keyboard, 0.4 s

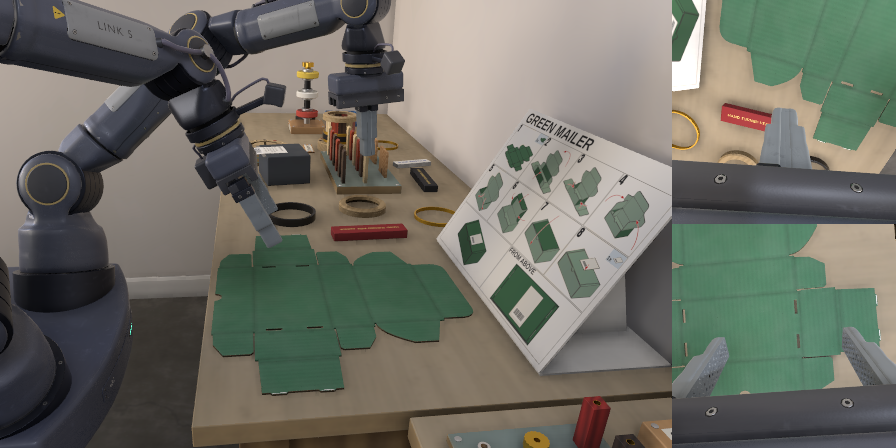R -78 281 679, 46 88 7, 15 0 -99, 100. L 61 230 880, 9 100 2, -94 9 -33, 0. Base. Camera 445, 2 39 92, 100 -4 0

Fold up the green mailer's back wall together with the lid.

R> d14 f53 w30 i1 l10 L> d56 f75 w18 q1 j4
